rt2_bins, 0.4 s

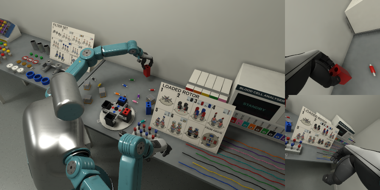R 399 -371 312, 0 0 -100, 100 0 0, 51, tips 15 14 124, 21 79 125, 4 80 125. L 732 315 143, 0 0 -100, -100 -7 0, 27, tips 15 -24 124, 21 -66 125, 4 -67 125. Base. Camera 175 -684 1092, 31 60 -74, 89 -46 0

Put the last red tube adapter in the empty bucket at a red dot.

0 128 128 128 128 128 128 121 128 128 128 128 128 128 128 128 128 127 128 151 128 128 128 222 128 128 128 128 128 128 128 128 128 128 128 128
